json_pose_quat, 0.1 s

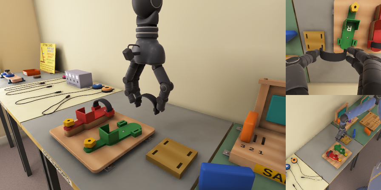R 634 -392 935, 0 -1 -100, 38 92 0, 82, tips 0 -53 177, 15 51 178, -15 51 178. Camera 204 -547 1112, 88 34 -34, 36 -93 0
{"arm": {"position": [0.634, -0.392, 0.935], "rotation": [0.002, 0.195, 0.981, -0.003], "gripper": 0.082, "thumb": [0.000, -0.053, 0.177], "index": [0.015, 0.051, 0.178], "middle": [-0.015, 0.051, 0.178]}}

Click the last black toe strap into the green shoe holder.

{"arm": {"position": [0.641, -0.346, 0.921], "rotation": [0.002, 0.204, 0.979, -0.002], "gripper": 0.067, "thumb": [0.000, -0.048, 0.177], "index": [0.015, 0.047, 0.178], "middle": [-0.015, 0.047, 0.178]}}
